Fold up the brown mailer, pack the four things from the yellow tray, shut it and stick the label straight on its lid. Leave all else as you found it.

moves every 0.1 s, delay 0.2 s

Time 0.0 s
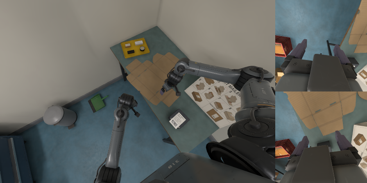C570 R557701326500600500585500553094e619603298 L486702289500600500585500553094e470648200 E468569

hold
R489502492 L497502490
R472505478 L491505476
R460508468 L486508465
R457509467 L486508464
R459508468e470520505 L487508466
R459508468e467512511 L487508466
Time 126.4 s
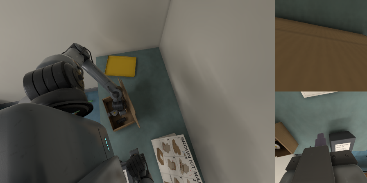C570 R499697215500600500532500405000e466642141 L470725290500600500542500409041e423616341 E566569

L500500500500500500514
hold
hold
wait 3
L500489500
L500467500
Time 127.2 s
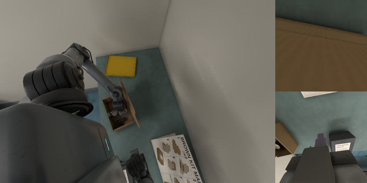C570 R499697215500600500531500405000e466642141 L470725290500600500542500409055e422616341 E566569

L500451501
L501446500
L501457500
L500479501
hold
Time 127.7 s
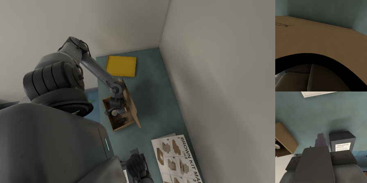C570 R499697215500600500531500405000e466642141 L470706290500600500542500409055e422610345 E566569

hold
hold
R500499500 L500499500
R500495500e500495500 L500495500e502495501
R500489500e501489500 L500489500e502488501
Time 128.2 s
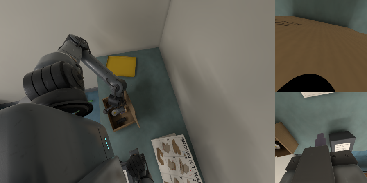C570 R499697215500600500531500405000e466642141 L470701290500600500542500409055e423608346 E566569

R500483500e501483500 L500483500e500482500
R500478500e498479501 L500478500e500480500
R500474500e494477503 L500474500e501479501
R500476500e496478502 L500476500e501479501
R500478500e499479500 L500478500e501479500
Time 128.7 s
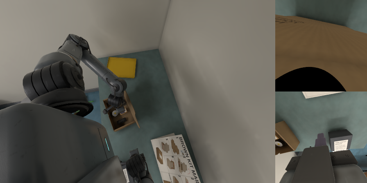C570 R499696215500600500531500405000e465642142 L470700290500600500542500409055e423608346 E566569

R500479500e500480500 L500479500e500480500
R500481500e502481499 L500481500e500481500
R500482500e501481500 L499482500e500481500
R501481500e500480501 L500481500e500481500
R500480500e500480500 L500480500e500480500
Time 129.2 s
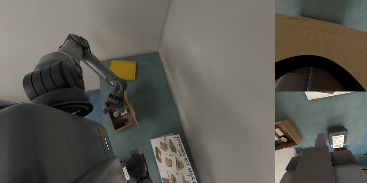C570 R499695215500600500531500405000e464642142 L470699290500600500542500409055e424608347 E566569

R500481500e501480499 L500481500e500480500
R500481500e501480500 L500481500e500480500
R500481500e501480500 L500480500e500480500
R500480500e500480500 L500480500e500480500
R500480500e501480499 L500481500e500481500
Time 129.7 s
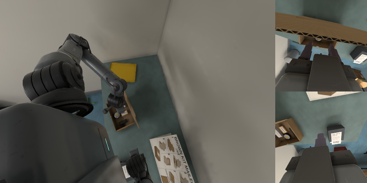C570 R499695215500600500532500405000e464642142 L470699290500600500542500409055e424608347 E566569

R500484500e504482498 L500484500e499481499
R500490500e508486497 L500489500e499485499
Re505493498 Le499492499
R500499500
hold
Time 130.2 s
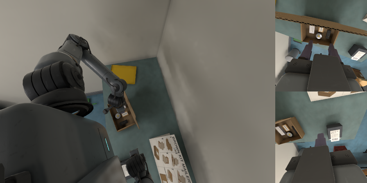C570 R499696215500600500531500405000e466642141 L470700290500600500542500409055e423608346 E566569

hold
hold
B499500501
B492501509
B480501523
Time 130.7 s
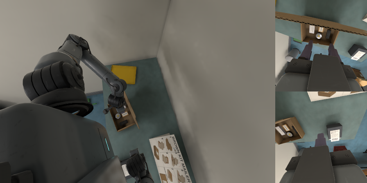C570 R499697215500600500532500405000e466643142 L470701290500600500542500409055e423608346 E566569

L497500499 B467501539
B455502553
B447502562
B443501566
B443501567
